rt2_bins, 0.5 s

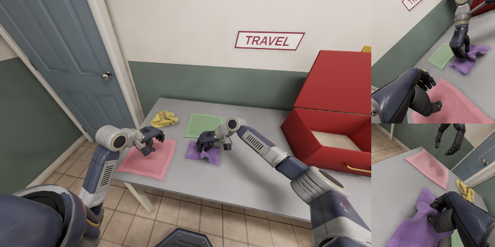R 533 -3 831, 0 2 -100, 5 100 2, 0, tips 19 43 122, 25 59 126, 3 57 125, -12 52 122, -27 53 109. L 446 222 931, 16 -6 -99, -93 34 -17, 40, tips 15 -19 124, 21 -74 125, 4 -74 125, -13 -75 121, -28 -77 109. Base. Head 12 43. Camera 115 17 1406, 72 15 -68, 20 -98 0

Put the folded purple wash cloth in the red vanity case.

0 128 127 168 126 128 128 255 128 129 127 128 128 128 128 127 128 128 128 128 128 128 128 128 128 128 128 128 128 147 128 128 128 128 128 128 128 128 128 128 128 128 128 128 128 128 128 128 128 128
